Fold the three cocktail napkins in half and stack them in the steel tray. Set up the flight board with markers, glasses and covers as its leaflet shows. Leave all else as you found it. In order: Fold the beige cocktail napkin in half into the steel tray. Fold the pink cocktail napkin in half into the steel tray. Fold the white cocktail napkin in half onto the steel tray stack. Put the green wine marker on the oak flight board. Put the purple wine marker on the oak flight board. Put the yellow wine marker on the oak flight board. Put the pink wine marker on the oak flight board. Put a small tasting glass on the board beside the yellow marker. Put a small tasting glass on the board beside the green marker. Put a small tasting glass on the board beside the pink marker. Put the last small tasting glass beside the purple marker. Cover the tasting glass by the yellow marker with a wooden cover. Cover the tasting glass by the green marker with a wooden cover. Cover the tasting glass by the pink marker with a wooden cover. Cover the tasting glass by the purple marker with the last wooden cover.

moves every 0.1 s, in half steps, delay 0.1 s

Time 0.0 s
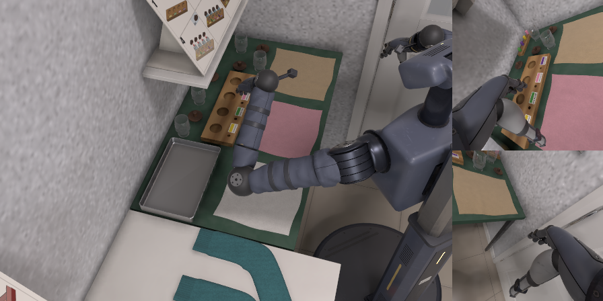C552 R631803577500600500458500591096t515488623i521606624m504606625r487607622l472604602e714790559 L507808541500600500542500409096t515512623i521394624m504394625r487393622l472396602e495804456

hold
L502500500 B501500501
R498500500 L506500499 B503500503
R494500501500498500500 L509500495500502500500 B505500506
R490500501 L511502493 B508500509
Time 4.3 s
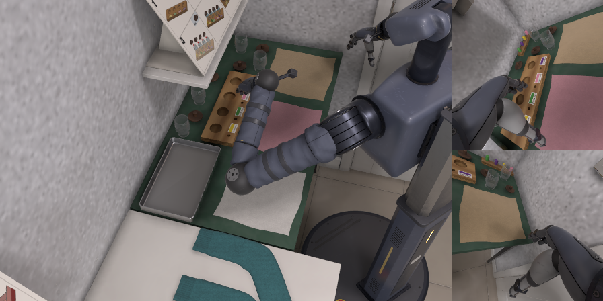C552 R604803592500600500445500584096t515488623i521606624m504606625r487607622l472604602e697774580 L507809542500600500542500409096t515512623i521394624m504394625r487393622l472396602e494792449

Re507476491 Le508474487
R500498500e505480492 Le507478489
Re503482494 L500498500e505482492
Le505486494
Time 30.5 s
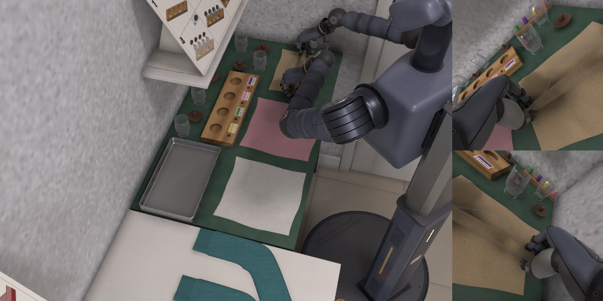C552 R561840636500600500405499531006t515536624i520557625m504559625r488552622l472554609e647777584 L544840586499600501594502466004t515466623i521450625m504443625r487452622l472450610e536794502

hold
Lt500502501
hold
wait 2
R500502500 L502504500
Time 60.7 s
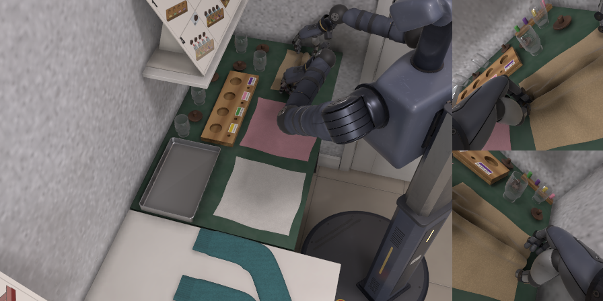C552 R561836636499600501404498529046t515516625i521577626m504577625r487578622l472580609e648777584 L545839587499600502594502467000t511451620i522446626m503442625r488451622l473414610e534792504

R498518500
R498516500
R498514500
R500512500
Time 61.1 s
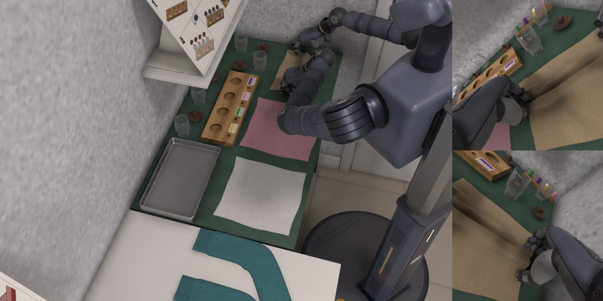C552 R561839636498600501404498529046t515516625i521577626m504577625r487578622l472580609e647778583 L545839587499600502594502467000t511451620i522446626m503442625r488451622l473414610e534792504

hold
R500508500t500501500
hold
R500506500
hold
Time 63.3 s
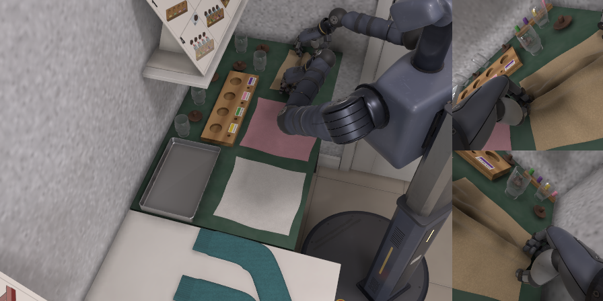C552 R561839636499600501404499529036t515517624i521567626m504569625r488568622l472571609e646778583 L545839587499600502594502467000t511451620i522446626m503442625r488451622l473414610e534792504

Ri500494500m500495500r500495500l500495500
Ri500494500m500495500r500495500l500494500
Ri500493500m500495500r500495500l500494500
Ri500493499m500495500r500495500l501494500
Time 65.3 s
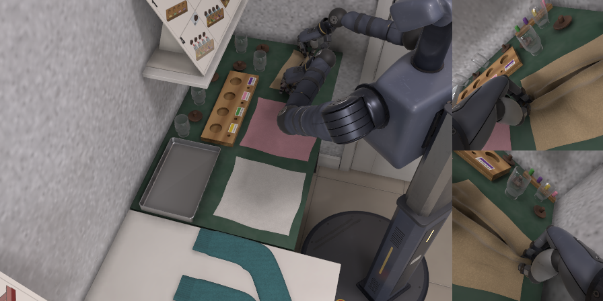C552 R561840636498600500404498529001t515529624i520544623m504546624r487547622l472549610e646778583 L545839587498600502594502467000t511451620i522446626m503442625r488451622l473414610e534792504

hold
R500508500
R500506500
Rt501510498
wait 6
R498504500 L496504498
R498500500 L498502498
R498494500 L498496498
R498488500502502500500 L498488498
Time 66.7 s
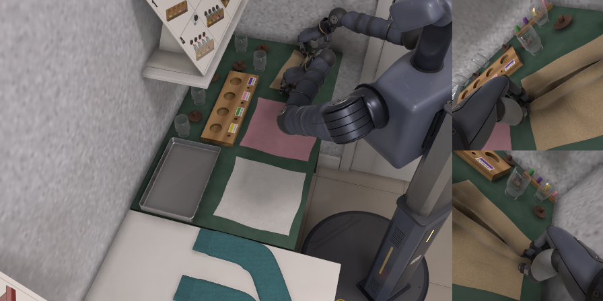C552 R561839636499600500404499529001t515529624i520545624m504546624r487547622l472549610e646778583 L545839587499600502595502467000t511451620i522446626m503442625r488451622l473414610e534792504

R498482498 L498482496
R498478496 L500478496
R498476498500500502500 L502476496502498502500
R496476498502500504500t501510498 L502478496
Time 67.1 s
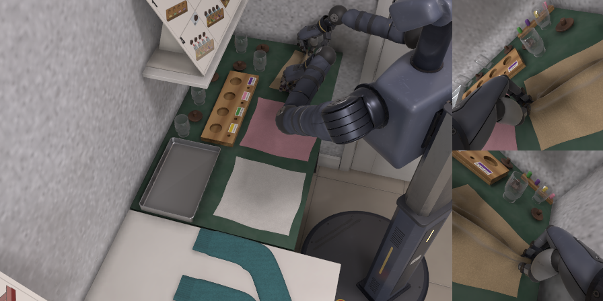C552 R560835636498600501405498530000t515530624i520545624m504546624r487547622l472549610e648778584 L544835586498600501595502468000t511451620i521446626m503442625r488451622l473414610e533791504

R496478496502500504500 L503478494502500502500
R497478494502500504500t501510497 L499478492504500504500
R497478494502500504500 L501478492
R495478493502500504500 L501478490504500504500
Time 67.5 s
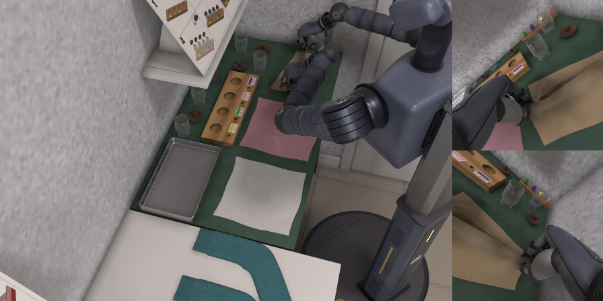C552 R559830635495600502405495530000t515530624i520546624m504546624r487547622l472549610e650777584 L544831585496600504595505468000t511451620i521446626m503442625r488451622l473414610e532791504

R495480493502500504500 L501478492
R496480496500500504500 L499480492504500504500
R496482496500500504500 L499482494
R496484496502500504500 L501484494502500502500
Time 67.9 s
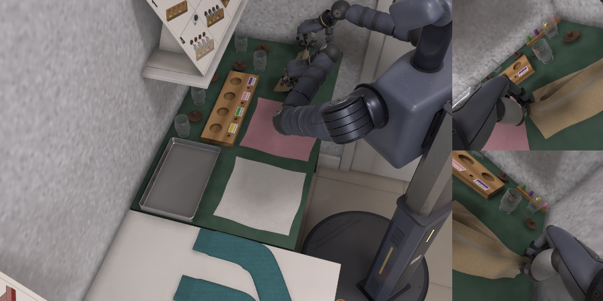C552 R558826634492600503405492530000t515530624i520546624m504546624r487547622l472549610e652777585 L544826583493600506594509468000t511451620i521446626m503442625r488451622l473414610e531791503

R498488496 L503488494502500502500
R498492498500500502500 L502492496
hold
hold
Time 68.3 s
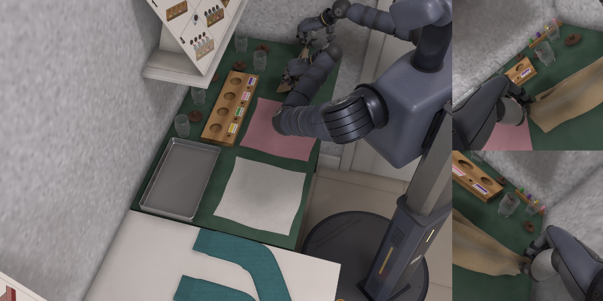C552 R558824633490599503405490530000t515530624i520546624m504546624r487547622l472549610e653776585 L545824582492599507594510468000t511451620i521446626m503442625r488451622l473414610e530791503

hold
R500502500 L500502500
R500506502 L500506502
R500510502500500498500 L500510504
R500514504 L497514506498500498500
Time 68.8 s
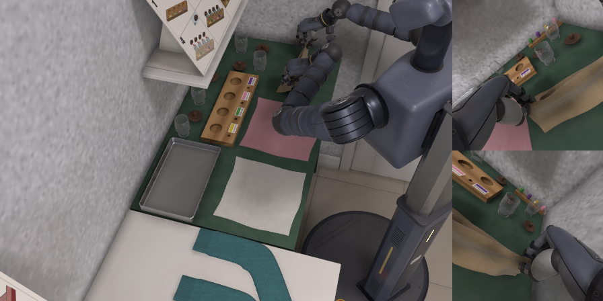C552 R558825633490599503405490530000t515530624i520546624m504546624r487547622l472549610e653777585 L545825583492599507594510468000t511451620i521446626m503442625r488451622l473414610e530791503

R501518506498500496500 L497518506e500496504
R501520508 L497520506496500498500
R499522510500500496500 L497520508496500498500
R499522508500500496500 L499522508
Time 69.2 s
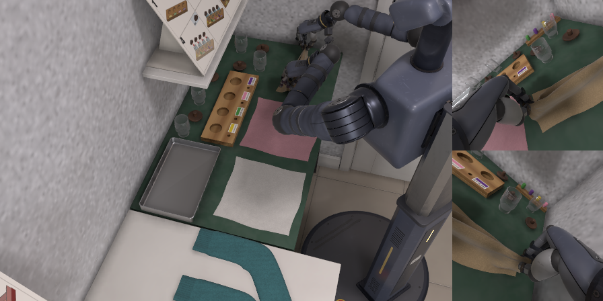C552 R558829635493600502405492530000t515530624i520546624m504546624r487547622l472549610e651777584 L544829584494600505594508468000t511451620i521446626m503442625r488451622l473414610e531791504

R499520506 L499522506498500498500
R499520506500502498500 L498522504498500498500
R499522506 L498522504498500498500
R497522506 L498522504498500500500
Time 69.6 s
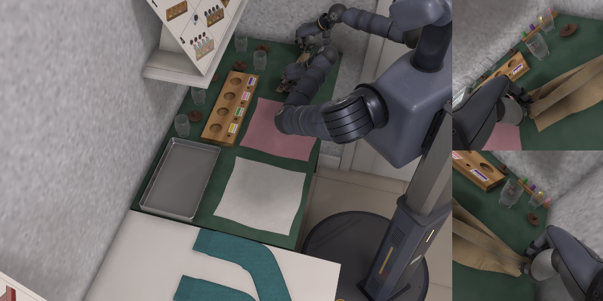C552 R558833636495600502405494531000t515530624i520546624m504546624r487547622l472549610e648777584 L544833585495600503595506468000t511451620i521446626m503442625r488451622l473414610e532791504

R498520504 L500518504
R498516504 L500516502
R498512502 L500512502
R500508502 L500508500498500500500
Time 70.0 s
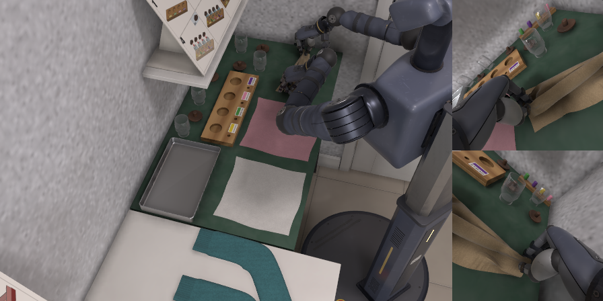C552 R557837637495600502405494531000t515530624i520546624m504546624r487547622l472549610e645778583 L544837586495600503595505468000t511451620i521446626m503442625r488451622l473414610e533792504

L500504500
hold
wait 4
R502500500 L498500498
hold
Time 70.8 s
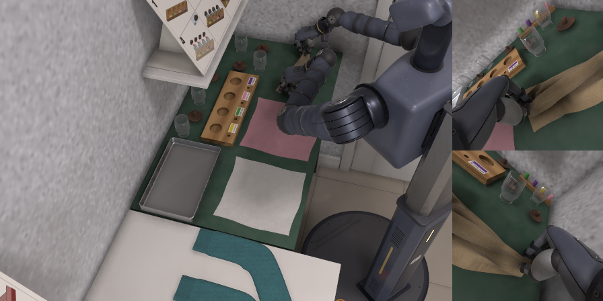C552 R557838637495600502405494531000t515530624i520546624m504546624r487547622l472549610e644778583 L544838586495600502595505468000t511451620i521446626m503442625r488451622l473414610e534792504

R500500500498500500500
R500500500
hold
Rm501498500 Ll500501500
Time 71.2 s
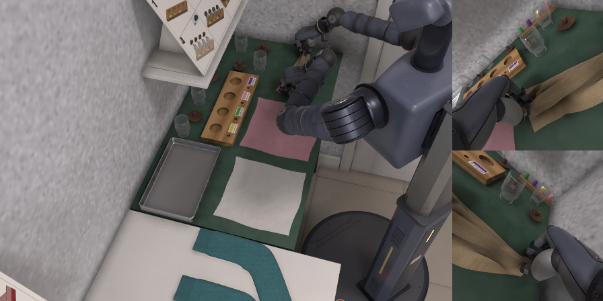C552 R557838637495600502405495531000t515530624i520546624m504546624r487547622l472549610e644778583 L543838586495600502595505468000t511451620i521446626m503442625r488451622l473414610e534792504

Rt500507498i501500499m500502500r500504500l499503500 Lt507486493i498517492m502506497r500497500l500504500
Rt500502499i501510501m500511501r499514502l498513501 Lt505503500i499502497m501499499r499489501l499509501
Rt500497500i501517502m500516501r500516500l499520501 Lt505518504i500490499m501493500r500486500l499511501
Rt499495501i500516502m500519502r501512500l500516500 L500500500t506522505i501485500m501493500l500512499
Ri500513500m500512500r501507499l501507499 Lt506523505i501487500r500492499
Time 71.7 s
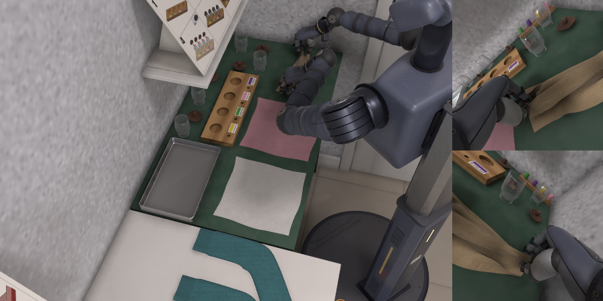C552 R557838637495600502405495531007t516532623i521554625m504555625r487558623l470560611e644778583 L543838586495600502595505468000t511455620i520444625m504439625r487443622l472422610e534792504

Rr500506499l502503499 Lt501510502i500494500r500494500l501505499
Lt500502500i500500499
Ri500501500 Li500502500
Lt499498500
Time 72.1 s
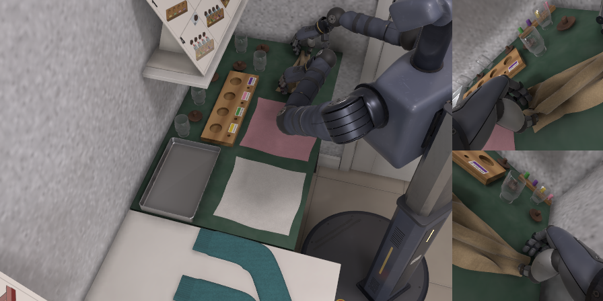C552 R557838638495600502405495531024t515527625i521566625m504566625r488566621l472568610e644778583 L543838586495600502595505468027t516475625i521432625m504433625r487434621l473431609e534792504

Li500499500r500501500l500501500
Lt500495499i500501500m500501500r500505500l500505500
Lt501490498i500503499m500503499
Lt500493498r500504500
Lt500497500i500501500m500501500r500502500l500502500
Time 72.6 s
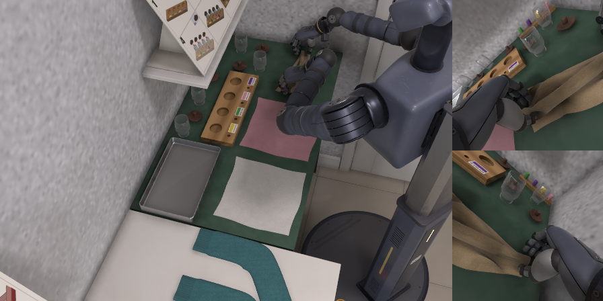C552 R557838637495600502405495531024t515527625i521566625m504567625r487567621l473569609e644778583 L543838586495600502595505468020t515469624i521434625m504434625r487437622l473435609e534792504

Lt500502500
Lt500503501r500501500l500501500
Lr500501500l500501500
hold
Lt500501500r500501500
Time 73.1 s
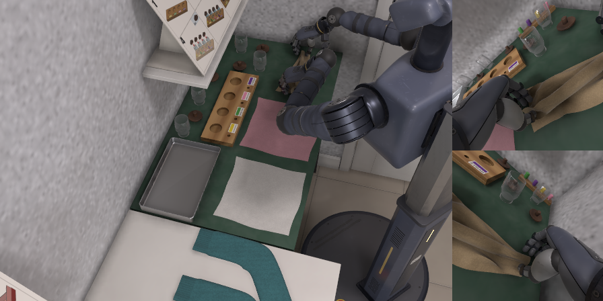C552 R557838637495600502405495531024t515527625i521566625m504567625r487567621l473569609e644778583 L543838586495600502595505468018t515469624i521435625m504435625r487440622l472438609e534792504

hold
R500496500 L500498500500500502500t500501500i500499500
R502494498502498502500 L500494500502500502500
R502488498 L502488500502500504500
R504486498502500504500 L502484498502500504500
R502480498501500506500 L504480498501500506500t500504500i500499500m500498500r500493500l500494500
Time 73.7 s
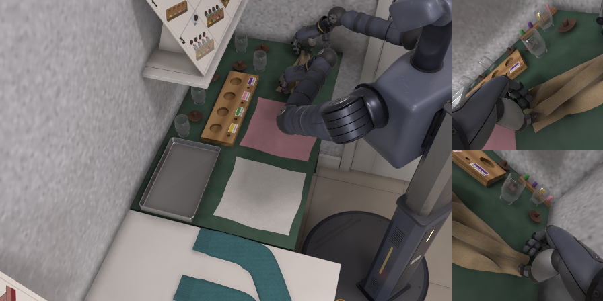C552 R558836637494600502405493530025t515527625i521566625m504567625r487567621l473569609e646778583 L543836586493600502594507468019t515469624i521434625m504435625r487440622l472438609e534792504

R504480496501500506500 L502480498503500506500
R504478498501500506500 L504480500503500506500
R502482498501500506500 L502482500501500506500l500498500
R502488498502500504500 L502486500
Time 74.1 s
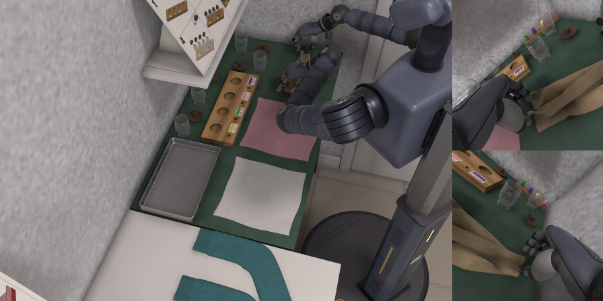C552 R558832637489599504405488530025t515527625i521566625m504567625r487567621l473569609e650779583 L544832586488599504594512468024t515473624i521433625m504433625r487433622l472432609e534791505

R502492498502500502500 L502492498502500502500
hold
hold
hold
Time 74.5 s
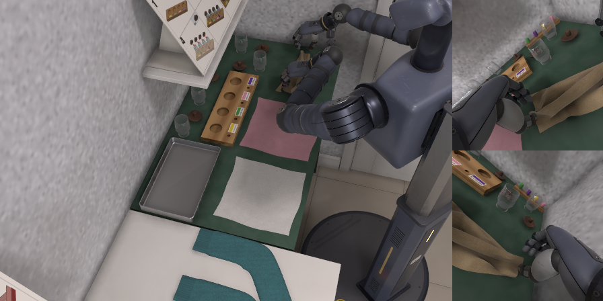C552 R558831637487599505406487530025t515527625i521566625m504567625r487567621l473569609e652779583 L544831586487599505594514468024t515473624i521433625m504433625r487433622l472432609e534791505

R498500498500498502500t500493500i500508500m500507500r500507500l500508500 L500498500500500502500t500509500i500491500m500491500r500491500l500490500
R498498496t500484500i500516500m500515500r500512501l500514500 L500498500500502502500t500517501i500483501m500484501r500485500l500482500
R499496494500496504500t500477500i500523500m500522500r500519501l500519499 L500498502500504502500t500525501i500476501m500478501r500478500l499480499
R499496492502494504500t500473499i500525500m500525500r500525500l500521496 L500498502502504504500t500525501i500474500m500475501r500479501l500480496
R499496490502494504500t501481500i500521500m500522500r500522500l500518495 L500496500504504504500t500521500m500478500r500481500l501485495
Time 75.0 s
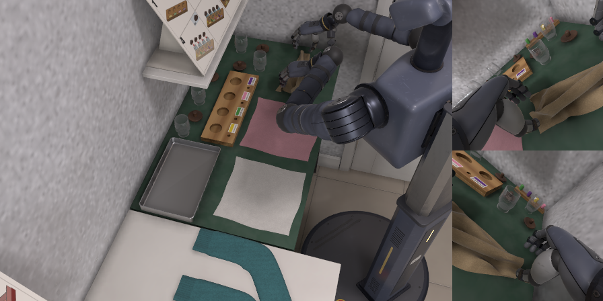C552 R558830636486599504405485528052t515513625i521581625m504580625r487579622l473582610e652779583 L544830586486599505593515467055t515488625i521418626m504419626r487419622l472415610e534791505

R497494490501494506500t500485499m500515500r500517499 L500496500504506504500t500513499m500486499r500487499
R497494490501494506500i500506500l500506497 L500496500501506506500i500495499r500491499l500493497
R497496488499492506500l500503498 L502496500501506506500e492494503
R497496488499492506500 L502496502504506504500
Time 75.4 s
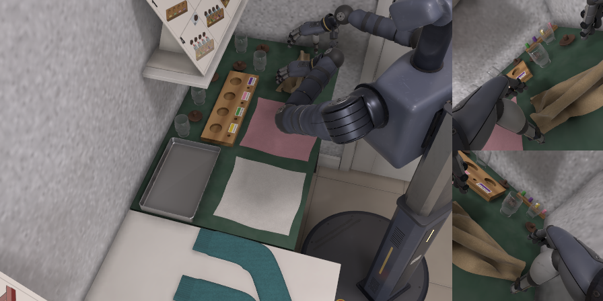C552 R557829634482598505405481524096t515491624i521603625m504602626r487603622l473600604e654780582 L544830586482598508591519464095t515509624i521399625m504397626r487399622l473400605e533791505

R497494488501492506500e510500501 L500496502504506504500
R497494488501492506500 L500496500501506506500
R497494488501494506500 L500496500501506506500
R497496488501494506500 L500496500503506506500
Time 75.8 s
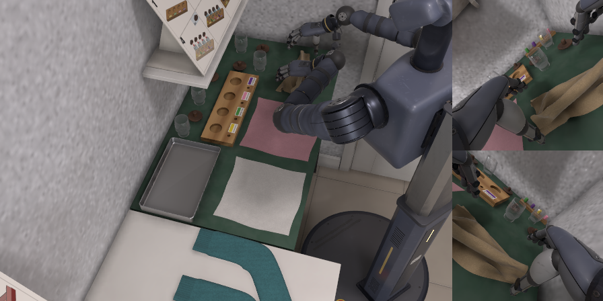C552 R557828631477597504404477518096t515490624i521601626m504603625r487603622l473599605e656781582 L544829587479597510589524460096t515509624i521397625m504397625r487397622l472399604e531790505

R497494488501492506500 L500496500504506504500
R497496488499492506500 L502496502504506504500
R497496488499492506500 L500496502501506506500
R497496488501492506500 L500496500501506506500
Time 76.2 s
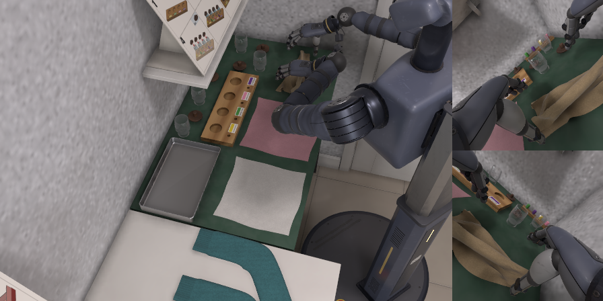C552 R556827629472596503405472513096t515490624i521601626m504603625r487603622l473599605e657782581 L544828587475596513586528457096t515509624i521397625m504397625r487397622l472399604e530790504

R495494489501494506500 L500496500504506504500
R497494490501494506500 L500496500504506504500
R495494487499492508500 L500496500501506506500
R497496488499492506500 L500498502501506506500
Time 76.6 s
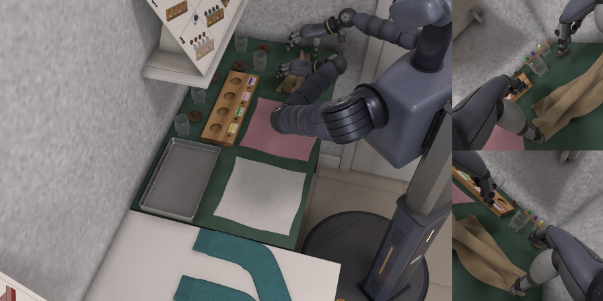C552 R555826626468595502406468508096t515490624i521601626m504603625r487603622l473599605e657783580 L544827587472595516582532453096t515509624i521397625m504397625r487397622l472399604e529790503

R495498487501492506500 L500500502503506506500
R493506489501494506500 L496506502504506504500
R491514491500496504500 L494512503502504502500
R491520493500496502500 L492516503500502502500
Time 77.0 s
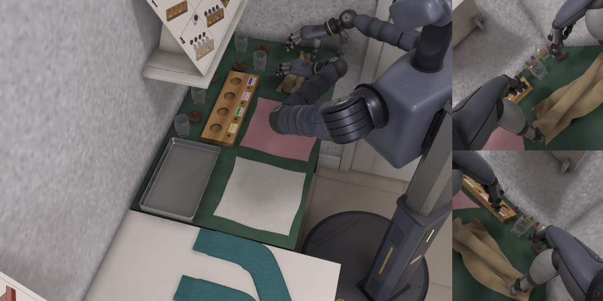C552 R554826624463593501407463502096t515490624i521601626m504603625r487603622l473599605e657785579 L544827588469593519579537450096t515509624i521397625m504397625r487397622l472399604e527790503

R490522497 L492518503
R492520499 L492518503
R492516499 L492516503
R496512500 L494510501
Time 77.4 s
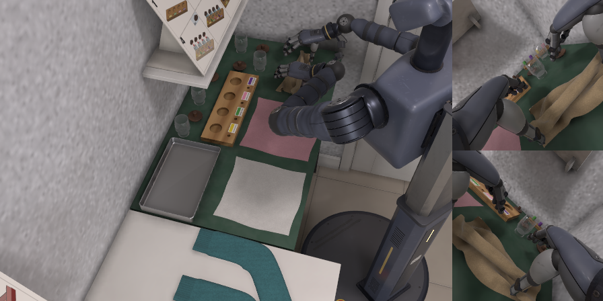C552 R552830623462593500407462501096t515490624i521601626m504603625r487603622l473599605e654787577 L542831589468593519578537450096t515509624i521397625m504397625r487397622l472399604e528790502

R498508500 L496506500
R498504500
L500502500
hold
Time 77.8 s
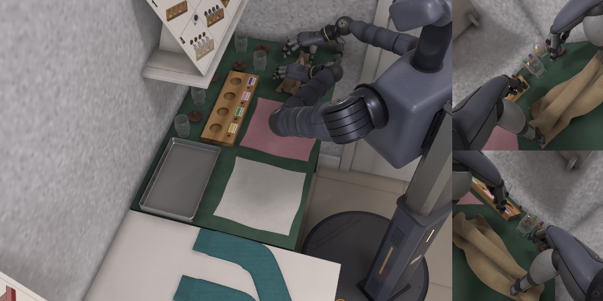C552 R551832623462593500407462501096t515490624i521601626m504603625r487603622l473599605e653787577 L541833589468593519578537450096t515509624i521397625m504397625r487397622l472399604e528791502

hold
hold
R498504500 L500504500
R498508500 L500508500502500500500
R498512500 L498510500
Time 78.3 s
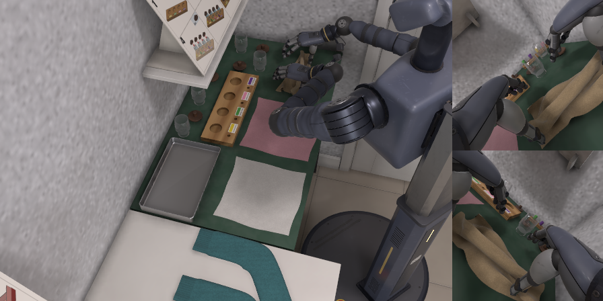C552 R551833623462593500407462501096t515490624i521601626m504603625r487603622l473599605e652787577 L541833589468593519578537450096t515509624i521397625m504397625r487397622l472399604e528791502

R498514500500502500500 L498510500
R498514500 L498508500
R498512500 L500506500
L500506500
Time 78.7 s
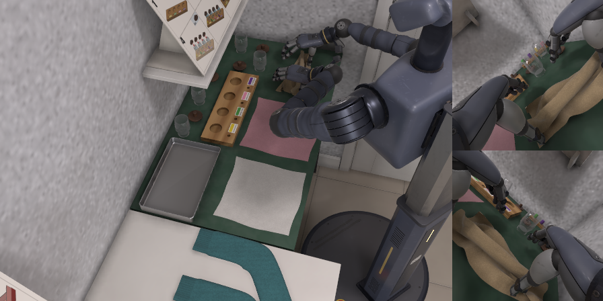C552 R550835623462593500407462502096t514490624i521601626m504603625r487603622l473599605e651788576 L541835589468593520578538450096t515509624i521397625m504397625r487397622l472399604e528791501

R500510500t501501501
L500506502500500500500
R500508500 Lt500501500
hold
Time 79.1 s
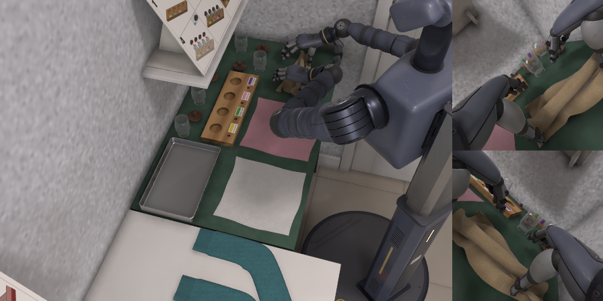C552 R550835623463593501407463502096t515490624i521601626m504603625r487603622l473599605e651788576 L541835589469593520578537450096t515509624i521397625m504397625r487397622l472399604e528792501

Lt501502500
L498506500
hold
hold
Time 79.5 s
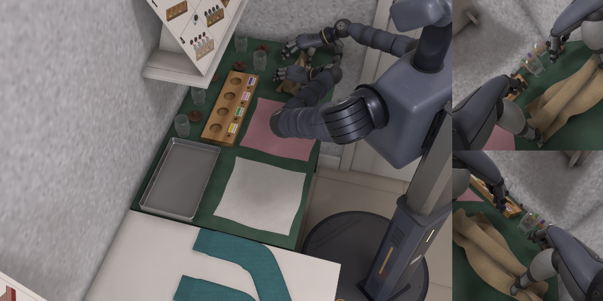C552 R550835623463593501407463501096t515491624i521601626m504603625r487603622l473599605e651788576 L541835589469593520578537450096t515509624i521397625m504397625r487397622l472399604e528792501

R500508500 Lt501502500
Rt501501500
hold
Lt501502499
hold
